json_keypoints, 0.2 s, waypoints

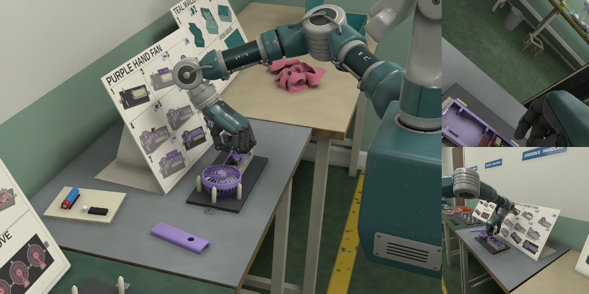R 478 -292 62, -4 7 -100, -100 -9 3, 5, tips 17 33 106, 18 62 108, 6 43 74, -10 40 66, -21 39 59. Base. Camera -3 941 783, 34 -82 -47, -92 -39 1
{"arm": {"points": [482.2, -300.1, 181.6, 490.1, -290.6, 61.6, 465.3, -292.9, 62.3], "thumb": [17.4, 32.6, 106.2], "index": [17.9, 61.7, 107.8], "middle": [6.2, 43.3, 74.3], "ring": [-9.7, 40.1, 66.3], "little": [-21.2, 39.4, 59.5]}, "base": [0.0, 0.0, 0.000]}

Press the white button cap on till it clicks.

{"arm": {"points": [488.2, -270.9, 185.9, 498.4, -260.5, 65.8, 468.2, -267.0, 66.6], "thumb": [17.4, 28.6, 106.2], "index": [17.9, 65.7, 107.9], "middle": [6.2, 43.7, 74.0], "ring": [-9.7, 40.2, 65.6], "little": [-21.0, 39.4, 59.6]}, "base": [0.0, -0.2, 0.000]}
